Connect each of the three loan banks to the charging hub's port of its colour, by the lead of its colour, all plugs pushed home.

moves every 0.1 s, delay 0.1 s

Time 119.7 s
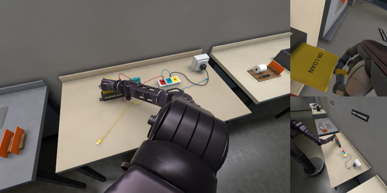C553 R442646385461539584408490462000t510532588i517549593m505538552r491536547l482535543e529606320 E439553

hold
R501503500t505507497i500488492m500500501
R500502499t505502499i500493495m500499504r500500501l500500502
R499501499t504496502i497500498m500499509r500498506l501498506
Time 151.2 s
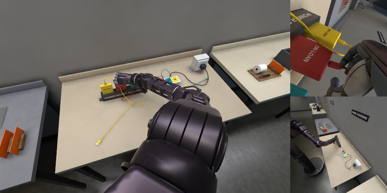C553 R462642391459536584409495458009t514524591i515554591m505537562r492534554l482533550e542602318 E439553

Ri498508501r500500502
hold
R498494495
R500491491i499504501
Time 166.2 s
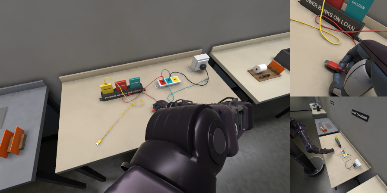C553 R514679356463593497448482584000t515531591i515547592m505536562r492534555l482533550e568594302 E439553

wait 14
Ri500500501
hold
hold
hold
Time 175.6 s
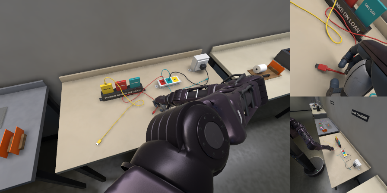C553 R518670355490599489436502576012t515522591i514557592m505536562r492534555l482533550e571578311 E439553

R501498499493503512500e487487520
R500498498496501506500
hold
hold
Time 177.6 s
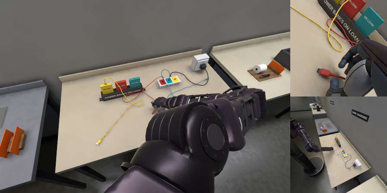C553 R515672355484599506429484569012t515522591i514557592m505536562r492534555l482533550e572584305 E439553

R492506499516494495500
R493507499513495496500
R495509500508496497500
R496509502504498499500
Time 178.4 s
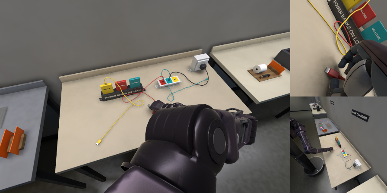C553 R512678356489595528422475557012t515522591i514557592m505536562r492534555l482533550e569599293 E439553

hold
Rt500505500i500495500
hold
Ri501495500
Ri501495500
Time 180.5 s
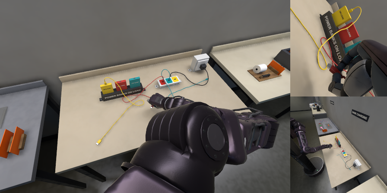C553 R509657355492592539416473547000t515530589i515547592m505536554r492534549l482534544e576591289 E439553

R492459497510494496500
R494470498507496497500
R496483498504498499500t504522485i506476477r500501499
R497493499
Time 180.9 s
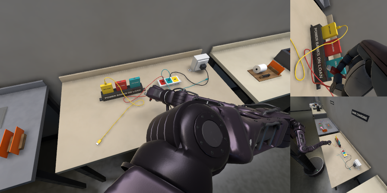C553 R506638354492586551411472534000t514531589i516547592m505537553r491535548l482535543e581584287 E439553

hold
hold
hold
hold
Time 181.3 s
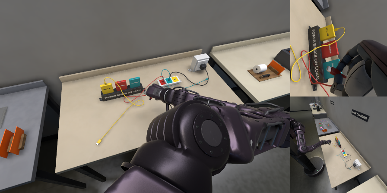C553 R506638354492585552411471534000t513531589i516547592m505537553r492535547l482535543e581584287 E439553

R498500500
hold
hold
hold
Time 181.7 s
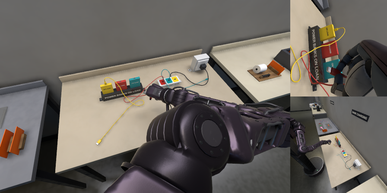C553 R506638354492585552411471534000t512531589i516547591m505537553r492535547l482535543e581584287 E439553

R496499502502498499500
R492498505504496498500
R486496509508494497500
R480494514511492497500t507522486i506476478m500501500r500501499
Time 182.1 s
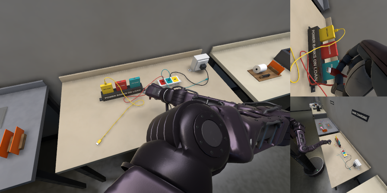C553 R504637356492583555409471529000t512531589i516547591m505537553r492535547l482535543e579585290 E439553

R474492518514489496500
R471491521516487495500
R470491522517486495500
R469490522517486495500
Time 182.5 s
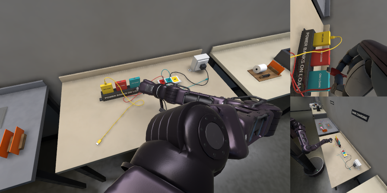C553 R495634363487573567405473512000t512530589i516547591m505538553r492536547l482535543e576587297 E439553

R470491522516487495500
R470492522516487495500
R471497521516487495500
R472502521515488495500
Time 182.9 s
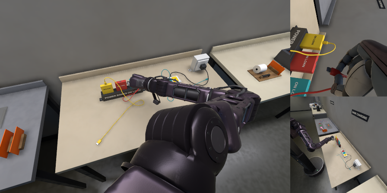C553 R483630372478557579403479488000t512530589i516547591m505538553r492536547l482535543e568588308 E439553

R473508520514489496500
R474511519512490496500
R477513517510491497500t508522486
R481512514509493497500
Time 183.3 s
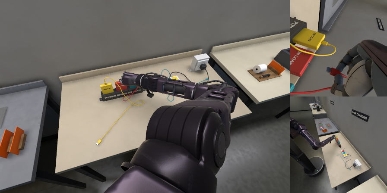C553 R472632381468542585405490469000t512530589i516547591m505538553r492536547l482535543e558592316 E439553

R486509509507495498500
R491505505504497499500
R496502502502498499500
hold
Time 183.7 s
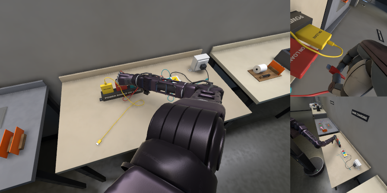C553 R466636386462534586408496461000t516530589i516547591m505538553r492536547l482535543e551595319 E439553

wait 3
R500499499
hold
R500499499
hold
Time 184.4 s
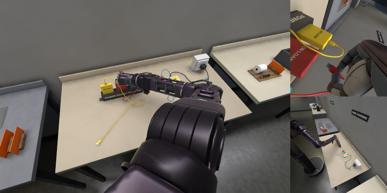C553 R466636386462534586408497460000t517530589i516547591m505538553r492536547l482535543e551595319 E439553

hold
R498500500502500500500
R497502501504499500500
R495504503509499499500
R493505505512499498500
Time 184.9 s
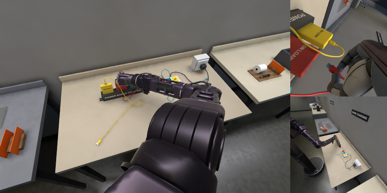C553 R465637387461531587409499459000t517530589i516547591m505538553r492536547l482535543e550596319 E439553

R491506505514498498500
R491507505514498498500t502523486
R494507503511499498500
R496507502507499499500
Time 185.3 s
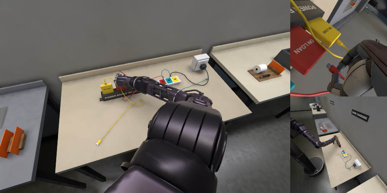C553 R462639390460515590410509458000t517530589i516547591m505538553r492536547l482535543e544604315 E439553

R498505500
R499504499
hold
hold
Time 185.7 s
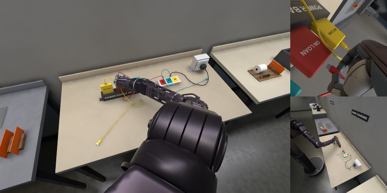C553 R461641390459511591410511458000t516530590i516547591m505538553r492536547l482535543e541607314 E439553

hold
R500500500499501500500
R500501500499502501500
R499502500498503501500
R499503500498503501500
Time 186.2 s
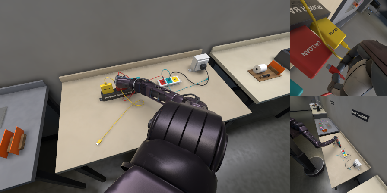C553 R461641390461512591409510459000t516530590i516547591m505538553r492536547l482535543e541608313 E439553

R499504499
R500504499
R500503499
hold
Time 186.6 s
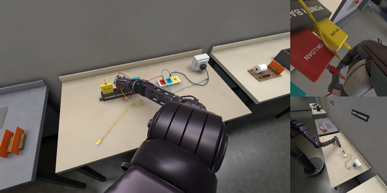C553 R461643391462513592408509461000t516530590i516547591m505538553r492536547l482535543e539609313 E439553

hold
R500502500
hold
R499501499
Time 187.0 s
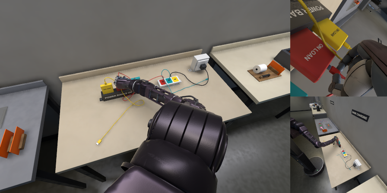C553 R461643391462513592408509461000t515530590i516547591m505538553r492536547l482535543e539609313 E439553

hold
R500500499
R500500499500500501500
R500501499500500502500
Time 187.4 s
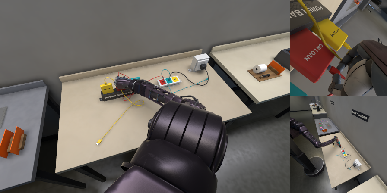C553 R461643390462513592408508461000t515530590i516547591m505538553r492536547l482535543e539609313 E439553

R500502499499500503500
R500504499499500504500t503523486i507476477
R500505500498500504500
R501505500498500504500
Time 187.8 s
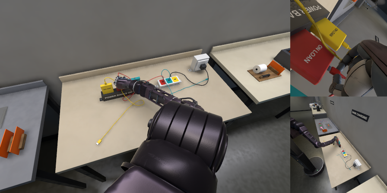C553 R461643391462512592408503461000t513530590i516547591m505538553r492536547l482535543e538610312 E439553

R501505500499500503500
hold
hold
R502503500500501500500
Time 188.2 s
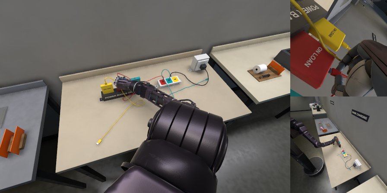C553 R461644391461512591408499461000t511530589i516547591m505538553r492536547l482535543e537612311 E439553

hold
hold
R502503501
R503503501
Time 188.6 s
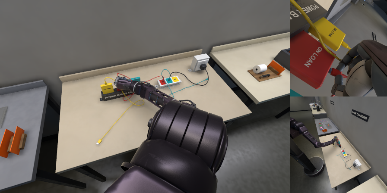C553 R462644391462511592408499461000t511530589i516547591m505538553r492536547l482535543e537612311 E439553

R504504502
R505504502
R505504502t509522487i507476478
R505504502
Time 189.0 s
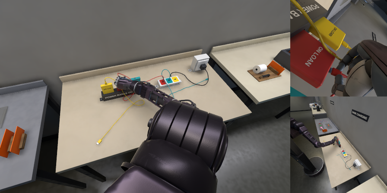C553 R462644391461511592408499461000t511531589i515547591m505538553r492536547l482535543e537612311 E439553

hold
hold
hold
hold
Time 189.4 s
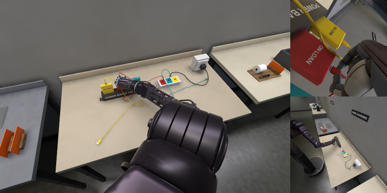C553 R463643392462511592408499461000t514530590i515548591m505538553r492536547l482535543e537612311 E439553

hold
hold
R503506501
hold
R503507501
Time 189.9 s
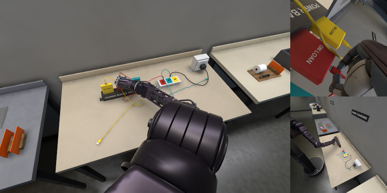C553 R463643392461511592408499461000t515531590i515548591m505538553r492536547l482535543e537612311 E439553

R503508501
R503508501
R503508501499500499500
hold
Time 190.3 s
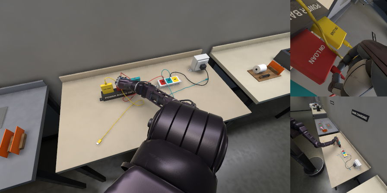C553 R463644392461511592408499461000t516531590i515548591m505538553r492536547l482535543e536612311 E439553

hold
hold
R502508501
R502509501
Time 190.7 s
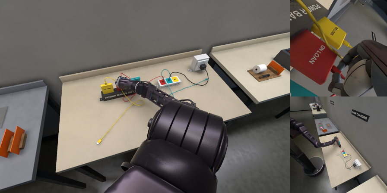C553 R463644392461512591408498461000t516531590i515548591m505538553r492536547l482535543e536612312 E439553

R502510500t503523482i506475480
hold
R502510501
R503509501
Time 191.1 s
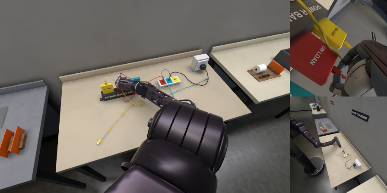C553 R463645392461512591408498461000t514532589i515549592m505538553r492536547l482535543e536612312 E439553

hold
hold
Ri507473478
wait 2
R503508500
R503509501
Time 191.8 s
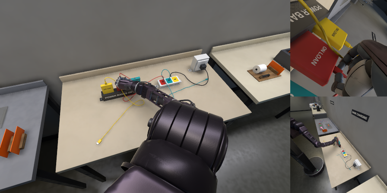C553 R463645392461512591408498461000t513533589i515550592m505538553r492536547l482535543e536612312 E439553

R504510501
hold
hold
hold
R503508500t506518487i506474481r500500501
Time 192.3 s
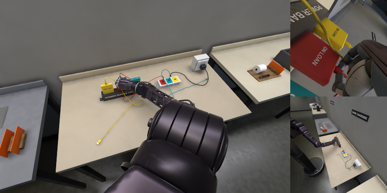C553 R463645392461512591408498461000t512533588i515550592m505538553r492536547l482535543e535612312 E439553

R502507500t504507495i503485491m500499504l500500501
R501506500t503494502i500501498m500500506r500498504l501498505
R501504500t503489502i499507499m500498507r500498507l501498506
R500500499t503488502i499508499m500499506
R500495497i499506500l500500503
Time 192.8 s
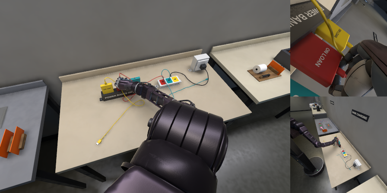C553 R463646392462513591408499461007t514526590i514555591m505537560r492534553l483533548e536612311 E439553

R501492494t500497500r500500502
R502491490t499500500i500499500
R506488483t499501500
R509486477
